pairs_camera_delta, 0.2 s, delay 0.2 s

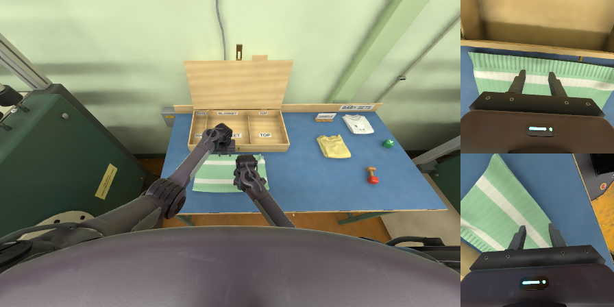R 61 150 772, 0 54 84, -51 73 -47, 47. L -31 4 860, 0 46 89, 100 -1 0, 47. Base. Head 0 57. Camera 786, 0 -54 -84

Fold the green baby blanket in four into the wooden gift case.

R: position x=-10 y=+3 z=+0 rotation rx=-0.1 ry=+3.6 rz=+5.7 | L: position x=+6 y=+1 z=+3 rotation rx=+0.4 ry=+0.0 rz=+0.0 | base forward=+0 left=+0 turn_left=+0.0
